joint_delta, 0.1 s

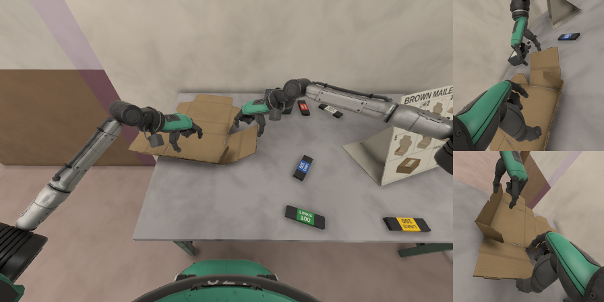R joints 82 41 -89 83 97 -43 -25, 568 -78 885, 2 5 -100, 49 87 6, 48, tips 13 4 123, 15 89 125, 6 44 74, -10 40 66, -22 39 60. L joints 29 38 -27 107 59 -66 -20, 506 128 883, 8 -8 -99, -62 78 -12, 47, tips 15 -5 124, 15 -89 124, 6 -44 74, -10 -40 66, -21 -39 60. Torso joints 270. Base. Head 0 46. Camera 122 1 1318, 62 0 -78, 0 -100 0

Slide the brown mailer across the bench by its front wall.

R485428455444432540584499t499501500i501499500m500500500r500500499l500500500 L334566591609491583538501t500501500i500501500m500501500r500500500l500500500 B500500500
